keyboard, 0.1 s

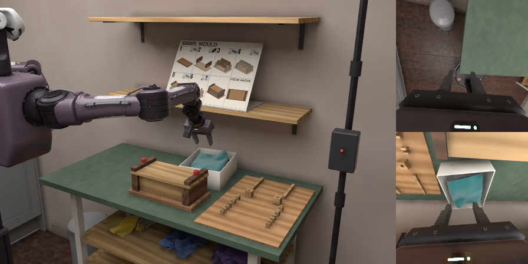R 22 516 1499, 22 84 50, -92 1 38, 51. L -714 518 1701, 12 99 -6, 87 -14 -47, 39. Base. Camera 1588, 0 30 95, 100 0 0

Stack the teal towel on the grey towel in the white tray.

R> d6 f7 w5 i1 x3
